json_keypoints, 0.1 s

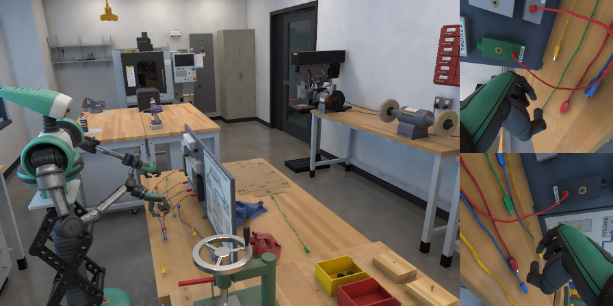R 457 -200 67, 18 -54 -82, 97 22 7, 7, tips 18 31 106, 18 63 108, 6 43 74, -10 40 66, -22 40 60. L 456 291 88, 19 54 -82, -97 22 -8, 7, tips 18 -31 107, 18 -63 108, 6 -43 74, -10 -40 66, -22 -39 59. Base. Camera 374 -1691 854, 27 91 -31, 96 -29 -4
{"right": {"points": [435.9, -134.8, 165.5, 444.3, -203.2, 66.3, 470.5, -197.2, 68.1], "thumb": [17.6, 31.1, 106.0], "index": [17.9, 62.6, 107.5], "middle": [6.4, 43.3, 73.7], "ring": [-9.9, 40.3, 66.2], "little": [-21.7, 39.6, 59.6]}, "left": {"points": [432.7, 226.4, 185.9, 442.8, 294.2, 86.4, 469.2, 288.2, 88.7], "thumb": [17.5, -31.1, 106.6], "index": [17.8, -63.1, 107.8], "middle": [6.1, -43.5, 73.9], "ring": [-10.0, -40.3, 66.1], "little": [-21.6, -38.9, 59.3]}, "base": [0.0, 0.0, 0.000]}

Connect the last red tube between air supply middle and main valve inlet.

{"right": {"points": [446.7, -136.8, 148.9, 444.1, -204.4, 48.9, 471.1, -202.7, 50.7], "thumb": [17.6, 30.7, 106.0], "index": [17.8, 62.3, 107.5], "middle": [6.4, 43.6, 73.1], "ring": [-9.9, 40.3, 66.0], "little": [-21.6, 39.6, 59.7]}, "left": {"points": [451.7, 243.4, 161.0, 450.3, 316.3, 64.8, 477.2, 314.3, 66.6], "thumb": [17.6, -30.8, 106.5], "index": [17.8, -62.7, 107.7], "middle": [6.1, -43.6, 73.9], "ring": [-10.1, -40.7, 66.0], "little": [-21.4, -38.9, 59.3]}, "base": [-0.1, 0.0, 0.000]}
